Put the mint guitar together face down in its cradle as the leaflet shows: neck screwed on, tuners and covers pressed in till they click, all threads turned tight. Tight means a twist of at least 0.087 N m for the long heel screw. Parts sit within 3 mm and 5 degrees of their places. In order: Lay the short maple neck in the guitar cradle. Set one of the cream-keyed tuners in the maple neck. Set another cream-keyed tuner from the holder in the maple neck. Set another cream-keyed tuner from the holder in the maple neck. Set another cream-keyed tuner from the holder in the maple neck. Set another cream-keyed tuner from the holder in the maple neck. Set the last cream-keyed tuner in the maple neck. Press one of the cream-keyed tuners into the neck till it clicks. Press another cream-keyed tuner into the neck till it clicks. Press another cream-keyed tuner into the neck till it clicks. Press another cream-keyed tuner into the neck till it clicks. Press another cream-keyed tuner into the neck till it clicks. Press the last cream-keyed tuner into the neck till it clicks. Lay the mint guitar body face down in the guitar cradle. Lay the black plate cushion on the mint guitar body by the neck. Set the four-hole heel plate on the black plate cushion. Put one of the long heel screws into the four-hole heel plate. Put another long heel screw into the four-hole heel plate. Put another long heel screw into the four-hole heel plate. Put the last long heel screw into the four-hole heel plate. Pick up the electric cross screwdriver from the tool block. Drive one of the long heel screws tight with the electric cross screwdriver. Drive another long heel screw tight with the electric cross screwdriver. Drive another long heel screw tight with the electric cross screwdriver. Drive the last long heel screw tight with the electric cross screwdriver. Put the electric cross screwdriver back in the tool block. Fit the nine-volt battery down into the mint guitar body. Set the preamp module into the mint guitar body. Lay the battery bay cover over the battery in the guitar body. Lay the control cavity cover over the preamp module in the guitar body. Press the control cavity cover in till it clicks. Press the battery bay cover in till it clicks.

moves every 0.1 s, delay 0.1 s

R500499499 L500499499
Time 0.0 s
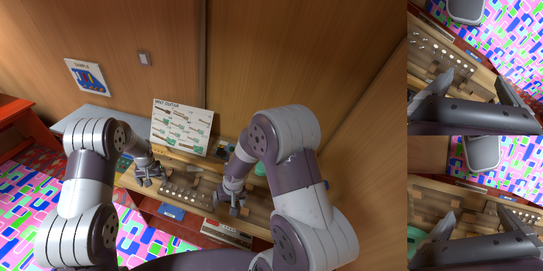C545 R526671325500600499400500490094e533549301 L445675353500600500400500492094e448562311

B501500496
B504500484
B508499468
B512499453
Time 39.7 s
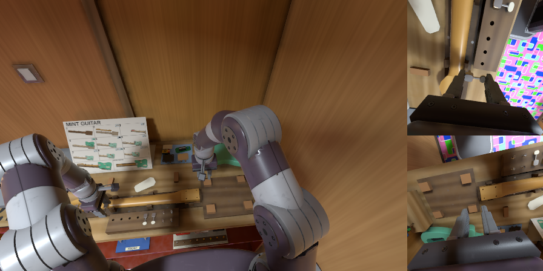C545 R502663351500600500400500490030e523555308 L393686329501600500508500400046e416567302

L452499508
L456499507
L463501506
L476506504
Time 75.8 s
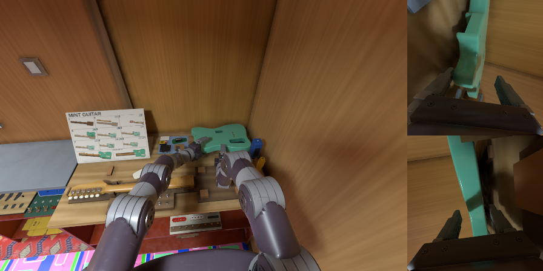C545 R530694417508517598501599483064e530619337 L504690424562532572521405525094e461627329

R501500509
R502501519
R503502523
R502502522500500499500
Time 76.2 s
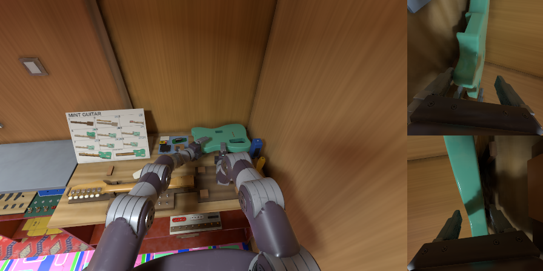C545 R530695423508517598501599483064e530622337 L504690424562532572521405525094e461627329

R502502522
R502502522
R502502522
R502501519
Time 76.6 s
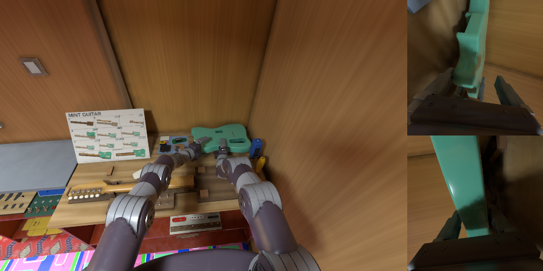C545 R531696432509516598502599483064e532629337 L504690424562532572521405525094e461626329

R501500511
hold
hold
hold
hold
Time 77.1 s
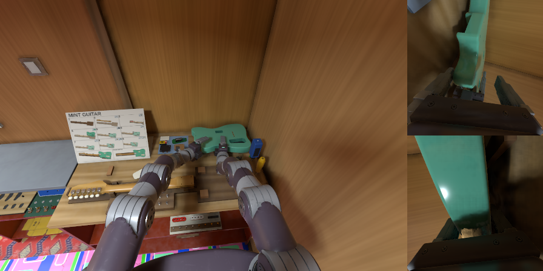C545 R531697438508517598502599483064e533634337 L504690424562532572521405525094e461627329

hold
R500498498500500500460
R500498498500500500460
R500498499500500500460
R500498499500500500490
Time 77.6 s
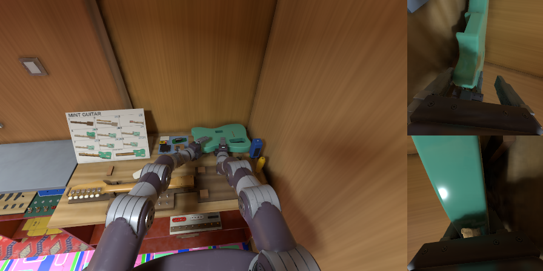C545 R531697438508517598502599483046e533634337 L504690424562532572520405524094e461627329

R500498499500500500490
R500498499500500500490
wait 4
R500496498502500500500
R500494498504500501500
R500491498505500501500
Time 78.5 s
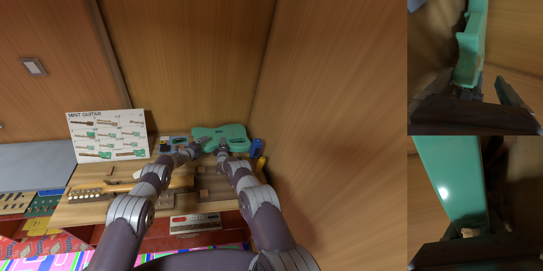C545 R531697438508517598502599483046e533633337 L504690424562532572520405524094e461626329

R500489497506500500500
R500487497508500499500
R499485498509500499500 L498498495
R498484499509499500500 L491498486
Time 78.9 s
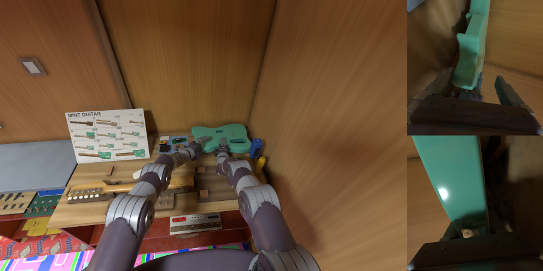C545 R531697436509515599500599485046e533634336 L504689424562531572520405524094e461626329

R499485498509500500500 L484497477501500499500
R500486497509500500500 L484491478
R499485497509500500500 L489483483
R500485498509500500500 L492470487
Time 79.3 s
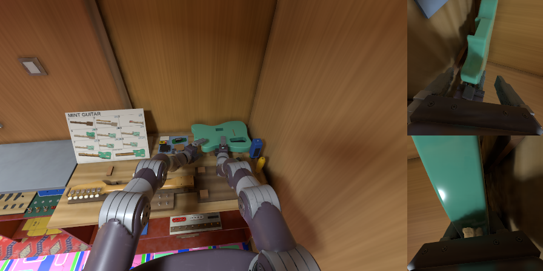C545 R531693436509507599500600493046e533635336 L500688418562530572520405523094e458619328

R500486498509500500500 L493461490
R499489497508500501500 L494461491499499501500
R497489496508500500500 L494469491497498501500
R485490494 L492479490494494502500
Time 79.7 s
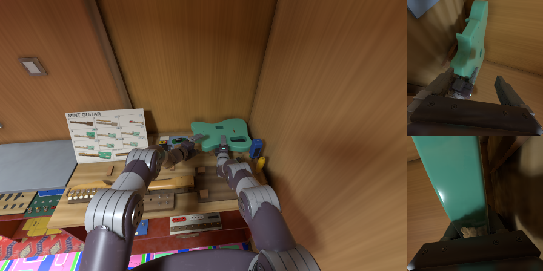C545 R531690436508499600499600501046e533636335 L496674414562531573520405523094e457603326

R470491492 L489491488491490505500
R461491490 L487495486490486508500
R458491488 L485498485489482511500
R461492480505498500500 L484498484489481513500
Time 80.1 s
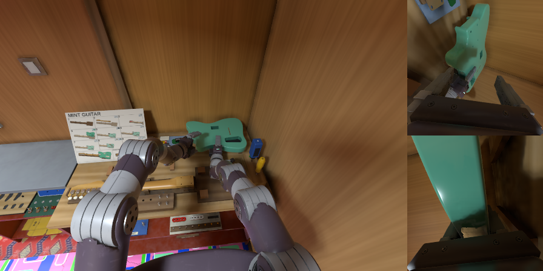C545 R521689434510497599500600503046e526636334 L492668410549543576522410537094e459589321

R467491472505497500500 L483499481487482513500
R480493464 L482500475483486510500
R492493458504499500500 L481499470479489506500
R501495454 L480500468478490502500
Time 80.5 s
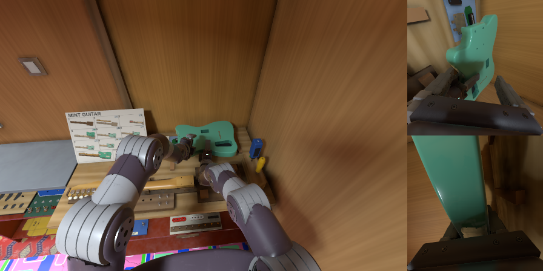C545 R508688423507496600499600504046e517631331 L485668403520563575525423559094e464579314

R504495454 L481501469479491501500
R505496454 L485501475483494500500
R506496454 L488501480486495500500
R506496453 L488501480486494500500
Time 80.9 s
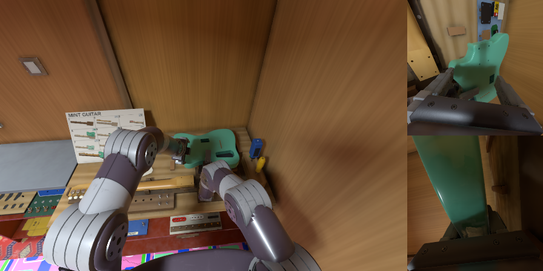C545 R508688403507496600499600504047e512624328 L477668392511582556518443581094e462571311

R506496453 L487502477484493501500
R505497454 L484504473482492501500
R505497455 L481506469479491501500
R506499458 L480507468478489501500
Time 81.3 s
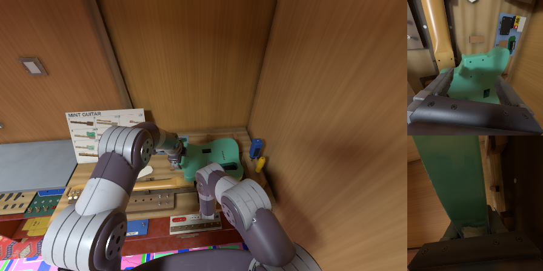C545 R510687383507495600499600505047e507622323 L471670383506593536509464593094e460569311

R507500463 L482508469479489501500
R508501468 L485507473482491501500
R507501474 L488505479486493501500
R505499485 L493503488492496501500
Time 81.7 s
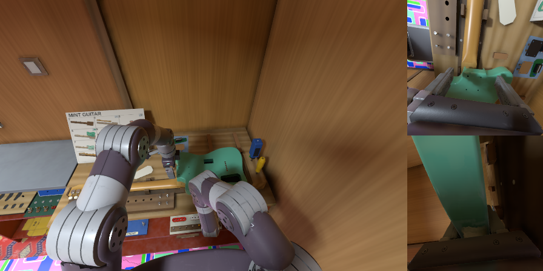C545 R513688367507495600499600505047e502624317 L463673371501600508495492600094e457570314

L498501495
R502497498503500500500
hold
hold
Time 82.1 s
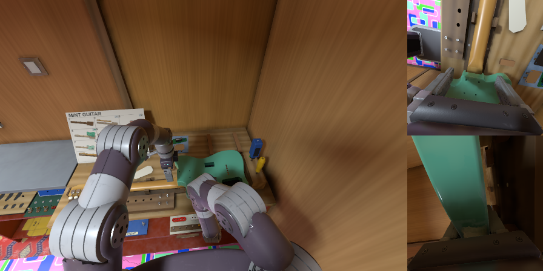C545 R514689364507496600500600504047e501625316 L462674369500600500491500600094e457571315

R500494498505500500500
hold
hold
R500496499
hold
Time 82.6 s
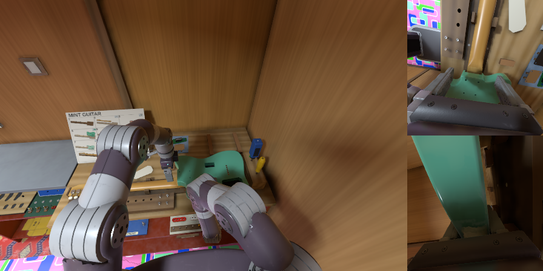C545 R514689364507496600499600504047e501625315 L462674369500600501492499600094e457571315

hold
hold
L500498497
R500494498 L501498497
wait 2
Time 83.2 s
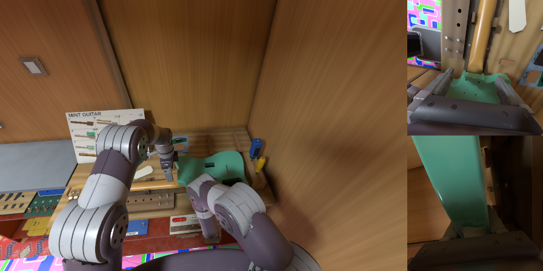C545 R514689364507496600499600504047e501625315 L462674368500600501492499600094e457571315

L500499498
hold
R500496500503501499500
R502498502502501498500
R502498502502501498500
hold
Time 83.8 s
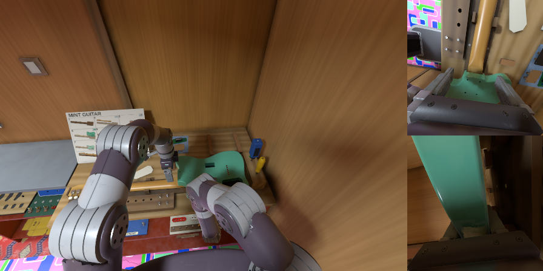C545 R514690364508497600501600503047e501624316 L462674368500600501492499600094e457571315

hold
R499495499504499500500
hold
hold
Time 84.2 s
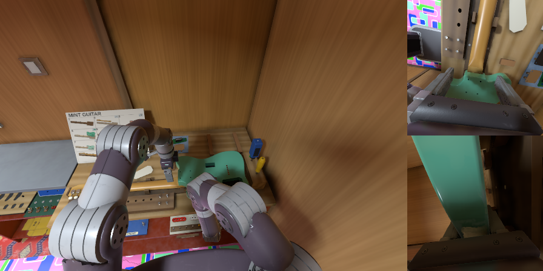C545 R514690364508499600501600501047e502624316 L462674368500600501492499600094e457571315

hold
R501497499
R502499499504500499500
R501500499
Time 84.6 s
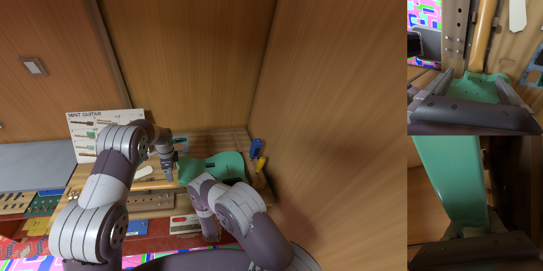C545 R515691365508499600501600501047e502625316 L462674368500600501492499600094e457571315

R500500499
R500499498
R500499498
R499501499
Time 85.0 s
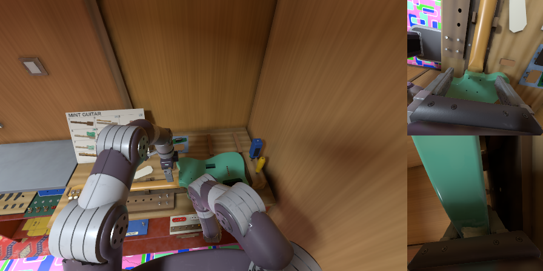C545 R515693364508499600502600501047e502626316 L462674368500600501492499600094e457571314

R500503499
R500504499
R500503499
R500500499
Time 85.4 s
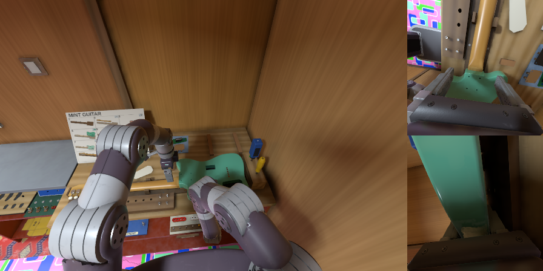C545 R515696365508499600502600501047e502630316 L462674368500600501492499600094e457571315

hold
hold
hold
hold
R500498498500500500510 L500498499500500500482
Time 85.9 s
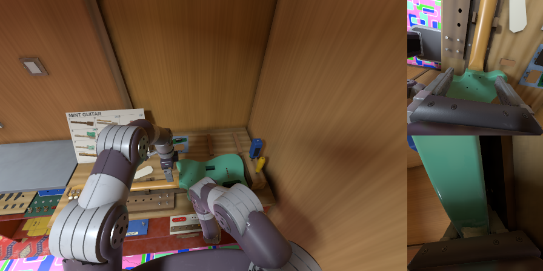C545 R515697365508499600501600501047e503630316 L462674368500600501492499600094e457571315

R500497498499500500507
R500496498
R500498497
R500499488
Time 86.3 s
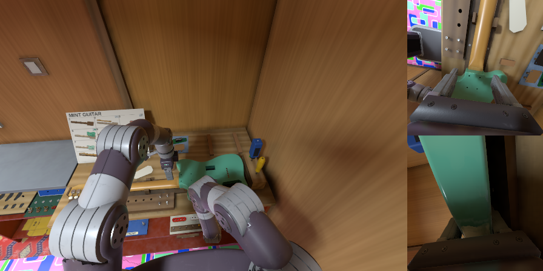C545 R515696365508501600501600499054e502629316 L462674369500600501492500600076e457571315

R499499476
R497499470
R497500470
R498499473 L499500501501497500500
